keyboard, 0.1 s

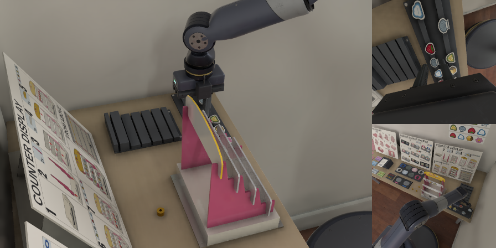R 46 749 923, 0 100 0, 95 0 31, 32. Base. Camera 788, 2 65 76, 100 -3 0

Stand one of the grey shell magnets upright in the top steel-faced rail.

> d1 f6 s1
